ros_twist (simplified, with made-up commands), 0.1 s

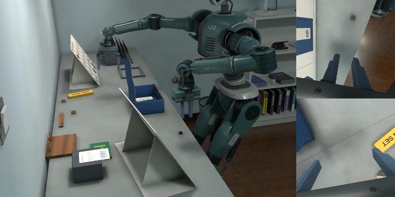R 583 -357 166, 13 34 -93, 95 -31 2, 106. L 355 336 140, -1 0 -100, -100 -1 1, 26. Base. Camera 818 1549 786, -22 -89 -40, -97 26 -4

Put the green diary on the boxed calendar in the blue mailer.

right_twist: {linear: {x: 0.000, y: 0.000, z: 0.000}, angular: {x: 0.00, y: 0.00, z: 0.00}}
right_gripper: {position: 0.106}
left_twist: {linear: {x: 0.000, y: 0.000, z: 0.000}, angular: {x: 0.00, y: 0.00, z: 0.00}}
left_gripper: {position: 0.026}
cmd_vel: {linear: {x: 0.053, y: 0.147}, angular: {z: 0.11}}
